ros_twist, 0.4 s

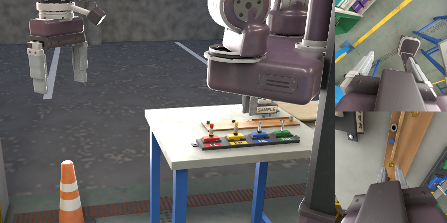R 256 -467 50, 0 0 -100, -92 39 0, 24. L 324 432 357, 0 0 -100, 0 -100 0, 94. Base. Camera -262 970 562, 50 -80 -33, -85 -53 1

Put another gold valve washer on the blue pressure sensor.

right_twist: {linear: {x: 0.000, y: 0.000, z: -0.060}, angular: {x: -0.01, y: -0.01, z: -0.23}}
right_gripper: {position: 0.024}
left_twist: {linear: {x: 0.000, y: 0.000, z: 0.000}, angular: {x: 0.00, y: 0.00, z: 0.00}}
left_gripper: {position: 0.094}
cmd_vel: {linear: {x: 0.000, y: 0.000}, angular: {z: 0.000}}
